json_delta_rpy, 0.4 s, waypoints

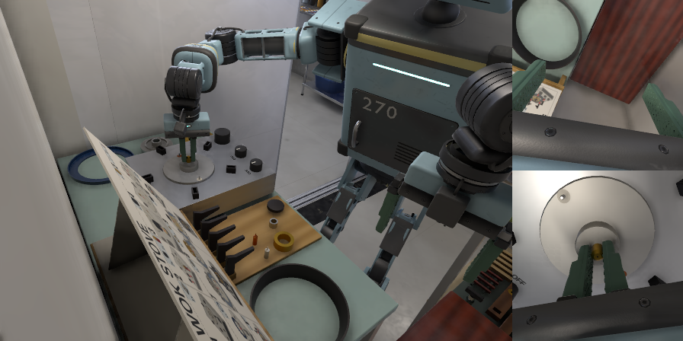R 462 -396 927, 1 0 -100, 82 -57 1, 13. L 520 192 1098, 0 0 -100, 0 100 0, 110. Base. Camera 912 192 1426, -64 -50 -59, -66 75 8

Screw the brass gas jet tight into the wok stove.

{"right": {"position": {"x": 0.1, "y": 0.0, "z": 0.9}, "rotation": {"roll": 0.0, "pitch": 0.0, "yaw": -6.0}, "grip": 0.00}, "left": {"position": {"x": 0.0, "y": 0.0, "z": -0.9}}, "base": {"forward": -0.9, "left": -0.4, "turn_left": 0.0}}
